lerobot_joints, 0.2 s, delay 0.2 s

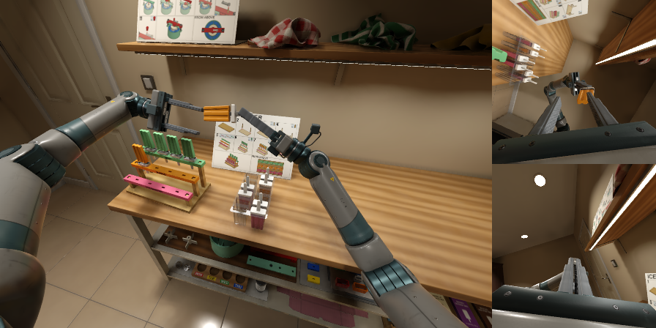R joints 47 7 -38 93 -61 26 -35, 666 166 1271, 20 87 45, 89 3 -46, 5. L joints 79 56 -69 64 -18 87 37, 660 322 1229, -4 -99 -11, 50 -12 86, 64. Torso joints 752. Base. Head 14 37. Camera 141 26 1491, 77 20 -61, 25 -97 0
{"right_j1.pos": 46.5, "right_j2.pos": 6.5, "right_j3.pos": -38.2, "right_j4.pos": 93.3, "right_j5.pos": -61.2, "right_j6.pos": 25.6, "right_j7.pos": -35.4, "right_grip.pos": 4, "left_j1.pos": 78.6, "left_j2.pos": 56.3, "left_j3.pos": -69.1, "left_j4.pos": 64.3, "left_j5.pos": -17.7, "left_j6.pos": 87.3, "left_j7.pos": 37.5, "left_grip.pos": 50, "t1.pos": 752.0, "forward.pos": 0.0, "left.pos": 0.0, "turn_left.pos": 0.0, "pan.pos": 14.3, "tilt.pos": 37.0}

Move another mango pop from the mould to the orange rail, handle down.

{"right_j1.pos": 45.4, "right_j2.pos": 5.3, "right_j3.pos": -37.0, "right_j4.pos": 93.1, "right_j5.pos": -60.7, "right_j6.pos": 25.3, "right_j7.pos": -36.7, "right_grip.pos": 0, "left_j1.pos": 74.0, "left_j2.pos": 58.4, "left_j3.pos": -64.6, "left_j4.pos": 67.0, "left_j5.pos": -9.3, "left_j6.pos": 82.7, "left_j7.pos": 34.4, "left_grip.pos": 50, "t1.pos": 752.0, "forward.pos": 0.0, "left.pos": 0.0, "turn_left.pos": 0.0, "pan.pos": 14.3, "tilt.pos": 37.1}
